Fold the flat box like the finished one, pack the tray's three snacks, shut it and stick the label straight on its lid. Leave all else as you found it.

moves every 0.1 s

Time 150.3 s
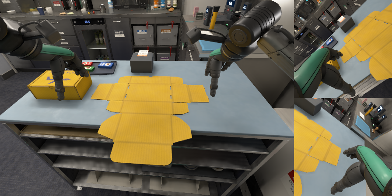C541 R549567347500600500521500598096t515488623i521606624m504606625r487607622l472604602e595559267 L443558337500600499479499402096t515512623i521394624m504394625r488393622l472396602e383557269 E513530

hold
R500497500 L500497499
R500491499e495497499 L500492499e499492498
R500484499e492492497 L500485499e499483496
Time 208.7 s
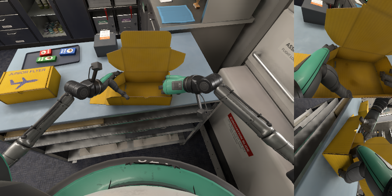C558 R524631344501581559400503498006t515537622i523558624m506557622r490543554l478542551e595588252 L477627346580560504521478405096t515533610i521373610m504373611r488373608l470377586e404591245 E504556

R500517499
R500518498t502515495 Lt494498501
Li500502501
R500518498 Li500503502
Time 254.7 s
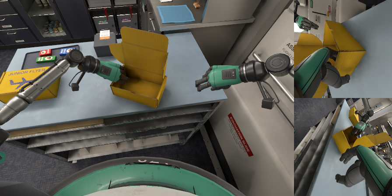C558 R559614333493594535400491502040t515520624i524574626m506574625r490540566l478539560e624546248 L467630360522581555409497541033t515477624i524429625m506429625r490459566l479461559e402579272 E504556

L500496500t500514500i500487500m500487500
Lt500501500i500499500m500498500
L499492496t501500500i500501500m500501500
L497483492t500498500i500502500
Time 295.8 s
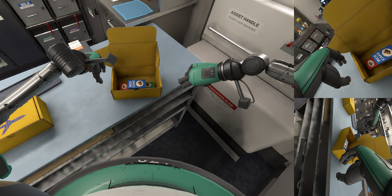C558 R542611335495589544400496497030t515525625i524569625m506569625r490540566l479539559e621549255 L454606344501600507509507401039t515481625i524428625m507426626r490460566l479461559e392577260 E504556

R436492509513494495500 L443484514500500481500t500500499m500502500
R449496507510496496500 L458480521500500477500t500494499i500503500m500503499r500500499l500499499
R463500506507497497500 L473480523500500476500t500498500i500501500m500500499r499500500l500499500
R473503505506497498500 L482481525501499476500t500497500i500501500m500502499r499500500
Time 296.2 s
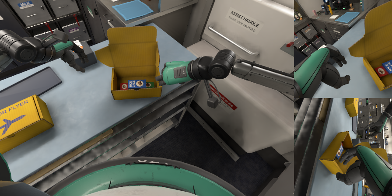C558 R520609339497582557401503489030t515525625i524569625m506569625r490540566l479539559e613556267 L436598352534594507511504401033t515477624i524430625m507429625r490460566l479461559e381564251 E504556

R477504505505497498500 L484482525501499476500t500500501i500499500m500499500r500500501l500500501
R485511504503499499500 L485482525501499476500
R493516503 L486483523501500477500
R499514501501500500500 L491489515501500484500
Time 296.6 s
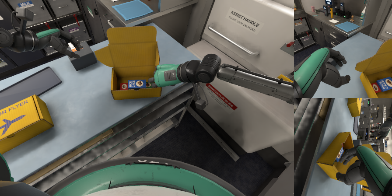C558 R514614341497580560401505488030t515525625i524569625m506569625r490540566l479539559e608560271 L431591362562578509512501401034t515477625i524429625m507429625r490460566l479461560e382566252 E504556

L497495506
hold
hold
hold
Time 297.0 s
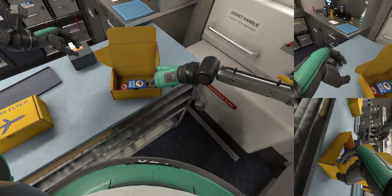C558 R514615341497580560401505488030t515525625i524569625m506569625r490540566l479539559e608561271 L431590363564576509513501401034t515477625i524429625m507429625r490460566l479461560e383568253 E504556

hold
R499504504
R499510508
R499517513
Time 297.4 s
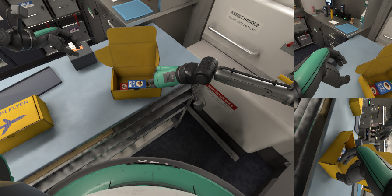C558 R514617343497580560401505488030t515525625i524569625m506569625r490540566l479539559e607562271 L431590363564576509513501401034t515477625i524429625m507429625r490460566l479461560e383568252 E504556

R499521516
R498523518
R498523517
R498519514
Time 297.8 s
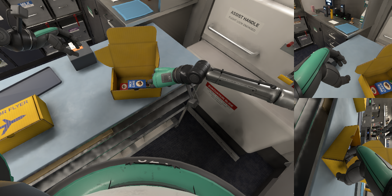C558 R513625349497580560401505488030t515525625i523569625m506569625r490540566l479539559e602565275 L431590363564576509513501401034t515477625i524429625m507429625r490460566l479461560e383568252 E504556

R499515510
R500508505500500500500
hold
hold
Rt500505500i500498501m500497500
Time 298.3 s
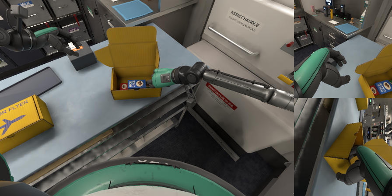C558 R513629352497580560401505488030t515525625i523569625m506569625r490540566l479539559e600566276 L431590363564576509513501401034t515477625i524429625m507429625r490460566l479461560e383568252 E504556

Rt500507499i500496500m500495500
Ri500495500m500495500
Rt500505500i500494500m500495500
Ri500495500m500495500
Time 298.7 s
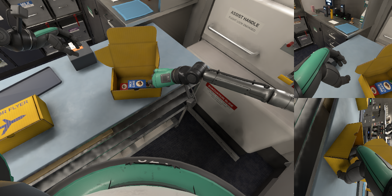C558 R513629352497580560401505488018t515532624i523565625m506564625r490540566l479539559e600566276 L431590363564576509513501401034t515477625i524429625m507429625r490460566l479461560e383568252 E504556

Rt500503500i500495500m500495500
Rt500505500i500494500m500495500
Rt500505500i500495500m500495500
Ri500494500m500495500
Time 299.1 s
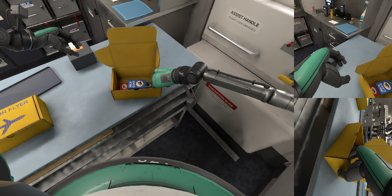C558 R513629352497580560401505488008t515535625i524559626m506558626r490540566l479539559e600566276 L431590363564576509513501401034t515477625i524429625m507429625r490460566l479461560e383568252 E504556

Rt500499500i500499500m500494500
Rt501512496i499494498m499495498r500500499l500500499
Rt503524490i498489495m499491494r500500497l500500497
Rt504533484i497485493m499487491l501500497
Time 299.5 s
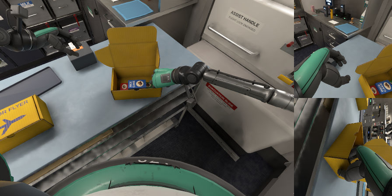C558 R513629352497580560401505488005t515536624i523556626m506556626r490540565l479539558e600566276 L431590363564576509513501401034t515477625i524429625m507429625r490460566l479461560e383568252 E504556

Rt503528487i498487494m499489493r500500497
Rt502523491i498489496m499491495r500500497l501501498
Rt502521492i498490496l500500498
Rt502524490i497488495m499489495r500500497l500500498
Rt502522491i498489496m499490495r500500497l500500498
Rt502521491m499491495l500501498
R500501500r500501497l500501498
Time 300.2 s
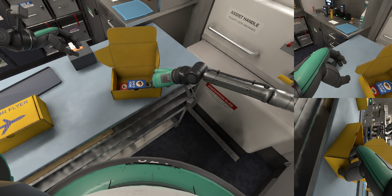C558 R513629352497580560401505488004t515537624i524557625m506556625r490540559l479540553e600566276 L431590363564576509513501401034t515477625i524429625m507429625r490460566l479461560e383568252 E504556

R500504500l500501498
R500505500t502524490i497488495m500489495
Rt503527488i497487494m500488494r499501499l500501499
Rt504530486i497485493m499487493
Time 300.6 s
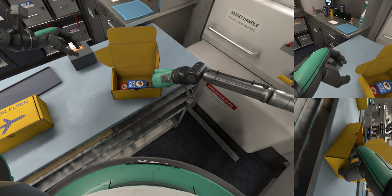C558 R513630352496580560401505488004t515537624i523556625m506556625r491541557l478541552e600566276 L431590363564576509513501401034t515477625i524429625m507429625r490460566l479461560e383568253 E504556

Ri498485494r499502499
hold
Ri498486494 L501501501
R500506500 L508505506
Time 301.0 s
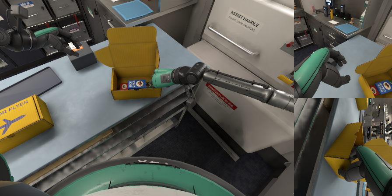C558 R513630352496580560401505488004t514537624i524556625m505556624r490543556l478542551e600566276 L431590363564576509513501401034t515477625i524429625m507429625r490460566l479461560e383568253 E504556

R500508500 L517510510
R501509500 L526515512
R501509500 L531519510
R501510500 L531519508
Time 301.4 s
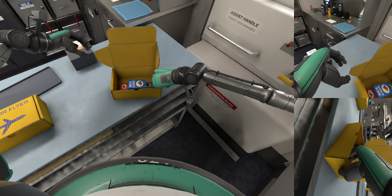C558 R513630352496580560401504488004t514537624i524556625m505556624r490543556l478542551e599566276 L440596366564576509512501401034t515477625i524429625m507429625r490460566l479461560e387572258 E504556

L529517506
L523514505
L517510504t500495499i500503500m500502500
L509506503t500493499i500505500m500504500
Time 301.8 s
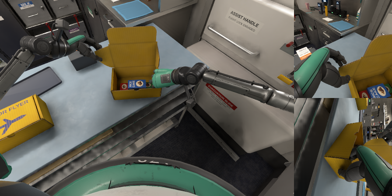C558 R513630352496580560401504488004t514537624i524556625m505555624r490543556l478542551e599566277 L450601368564576509512501401033t515477625i524429625m507429625r490460566l479461560e392577261 E504556

Li500505500m500504500
Lt500496500i500505500m500505500
Lt500497500i500505500m500505500
Lt500497500i500505500
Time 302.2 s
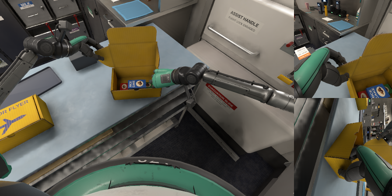C558 R513630352496580560401504488004t514537624i524556625m505555624r490543556l478542551e599566277 L451602368564576509512501401021t515471624i524435625m507434625r490460566l479461560e393577261 E504556

Lt500497500i500505500m500505500
R501511500 Lt500497500i500505500m500505500
Lt500497500i500505500m500505500
L500501501t500496500i500506500m500505500
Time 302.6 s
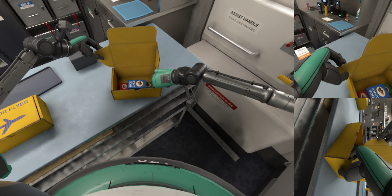C558 R513630352496580560401504488004t514537624i524556625m505555624r490543556l478542551e599567277 L451602368564576509512502401011t515467624i524442626m507441625r490460566l479461560e393577261 E504556

Li500506500m500505500
Lt500496500i500506500m500505500
Lt500496500m500505500
Lt500496500i500501499m500505500
